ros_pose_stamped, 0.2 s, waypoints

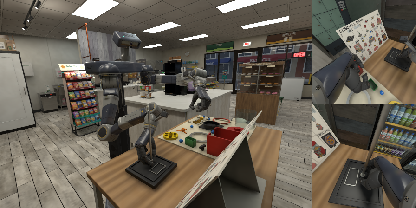R 470 -396 942, 40 -14 -90, -34 -94 -1, 8, tips 16 35 124, 24 58 125, 7 58 126, -10 43 56, -22 42 51. L 584 -134 1103, -29 -30 -91, -76 65 3, 13, tips 17 -27 106, 18 -67 107, 6 -44 74, -10 -40 66, -21 -39 60. Base. Camera 769 -852 1314, -49 84 -22, 87 49 -4
right_pose: {position: {x: 0.4699, y: -0.3962, z: 0.9420}, orientation: {x: 0.961, y: -0.168, z: 0.216, w: 0.034}}
right_gripper: {position: 0.0080}
right_thumb: {thumb_x: 0.0158, thumb_y: 0.0353, thumb_z: 0.1240}
right_index: {index_x: 0.0244, index_y: 0.0584, index_z: 0.1251}
right_middle: {middle_x: 0.0069, middle_y: 0.0584, middle_z: 0.1261}
right_ring: {ring_x: -0.0100, ring_y: 0.0433, ring_z: 0.0558}
right_little: {little_x: -0.0219, little_y: 0.0420, little_z: 0.0509}
left_pose: {position: {x: 0.5843, y: -0.1340, z: 1.1034}, orientation: {x: 0.413, y: -0.885, z: 0.075, w: 0.201}}
left_gripper: {position: 0.0132}
left_thumb: {thumb_x: 0.0172, thumb_y: -0.0269, thumb_z: 0.1062}
left_index: {index_x: 0.0175, index_y: -0.0666, index_z: 0.1074}
left_middle: {middle_x: 0.0064, middle_y: -0.0438, middle_z: 0.0738}
left_ring: {ring_x: -0.0098, ring_y: -0.0403, ring_z: 0.0659}
left_little: {little_x: -0.0214, little_y: -0.0393, little_z: 0.0597}
base: {forward: 0.0000, left: 0.0000, turn_left: 0.000}

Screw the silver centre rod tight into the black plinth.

right_pose: {position: {x: 0.4689, y: -0.3945, z: 0.9428}, orientation: {x: 0.965, y: -0.154, z: 0.211, w: 0.034}}
right_gripper: {position: 0.0000}
right_thumb: {thumb_x: 0.0158, thumb_y: 0.0393, thumb_z: 0.1230}
right_index: {index_x: 0.0235, index_y: 0.0554, index_z: 0.1241}
right_middle: {middle_x: 0.0069, middle_y: 0.0553, middle_z: 0.1240}
right_ring: {ring_x: -0.0101, ring_y: 0.0436, ring_z: 0.0556}
right_little: {little_x: -0.0215, little_y: 0.0420, little_z: 0.0509}
left_pose: {position: {x: 0.5836, y: -0.1339, z: 1.1037}, orientation: {x: 0.413, y: -0.885, z: 0.076, w: 0.201}}
left_thumb: {thumb_x: 0.0178, thumb_y: -0.0261, thumb_z: 0.1069}
left_index: {index_x: 0.0175, index_y: -0.0665, index_z: 0.1073}
left_middle: {middle_x: 0.0064, middle_y: -0.0439, middle_z: 0.0735}
left_ring: {ring_x: -0.0098, ring_y: -0.0407, ring_z: 0.0654}
left_little: {little_x: -0.0212, little_y: -0.0393, little_z: 0.0597}
base: {forward: 0.0001, left: -0.0001, turn_left: 0.000}
